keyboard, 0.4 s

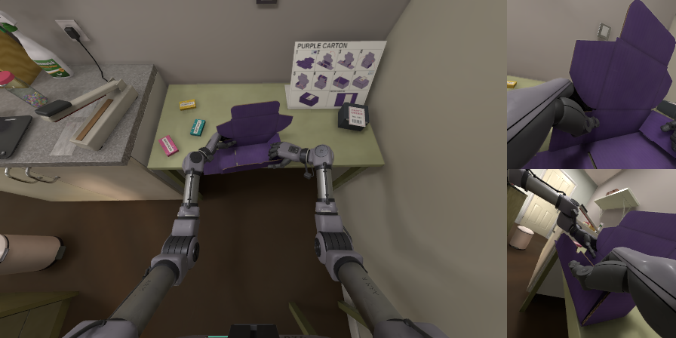R 91 701 361, -50 86 14, -78 -51 35, 0, tips 67 59 104, 21 56 125, 5 60 125, -12 64 122, -37 89 109. L -92 673 444, 82 51 27, 10 34 -94, 0, tips 16 -43 124, 21 -57 124, 5 -52 124, -11 -48 120, -29 -52 109. Base. Head 0 66. Camera 1511, 0 91 41, 100 0 0

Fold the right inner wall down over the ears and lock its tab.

R> d11 r1 w3 k2 q5 l5 ring 1 -1 0
